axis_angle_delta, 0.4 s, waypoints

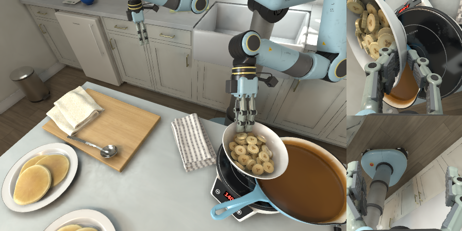R 516 -241 186, 0 0 -100, 0 -100 0, 104. L 364 452 208, 24 60 -76, -2 -78 -63, 8. Camera 630 730 680, -15 -64 -75, -95 31 -7

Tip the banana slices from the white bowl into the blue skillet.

right position: 0.0 -0.1 0.0
left position: -0.1 0.1 0.1; rotation: 0.97 -0.26 -0.01 0.7; gripper: 0.0
